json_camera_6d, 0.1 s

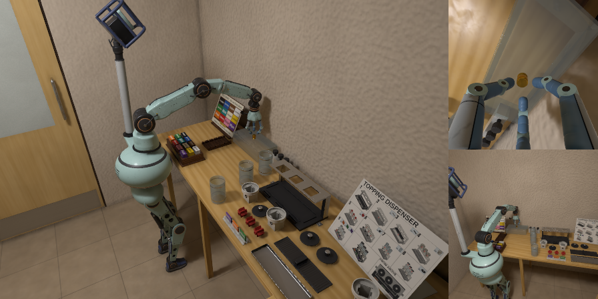R 198 -120 2080, 5 85 52, 88 -28 38, 36, tips 0 -26 146, 23 13 146, -22 13 147. Base. Camera 1130, -5 -85 -53
{"arm": {"position": [0.198, -0.120, 2.080], "rotation": [-0.474, -0.442, 0.761, 0.879, -0.282, 0.384], "gripper": 0.036, "thumb": [0.000, -0.026, 0.146], "index": [0.023, 0.013, 0.146], "middle": [-0.022, 0.013, 0.147]}, "base": [0.000, 0.000, 0.000]}

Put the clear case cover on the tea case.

{"arm": {"position": [0.199, -0.112, 2.086], "rotation": [-0.474, -0.442, 0.761, 0.879, -0.282, 0.384], "gripper": 0.036, "thumb": [0.000, -0.026, 0.146], "index": [0.023, 0.013, 0.146], "middle": [-0.022, 0.013, 0.146]}, "base": [0.000, 0.000, 0.000]}
